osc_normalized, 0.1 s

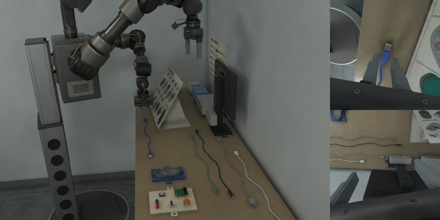R 565 -285 454, 0 0 -100, 0 100 0, 110. L 413 89 32, 0 0 -100, 97 -24 0, 24. Base. Camera -64 -1618 755, 31 88 -37, 93 -35 -4

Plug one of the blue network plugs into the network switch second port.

[0.000, 0.000, 0.000, 0.000, 0.000, 0.000, -1.00, 0.000, 0.001, -0.013, 0.000, 0.000, 0.000, 0.57, 0.000, 0.000, 0.000]
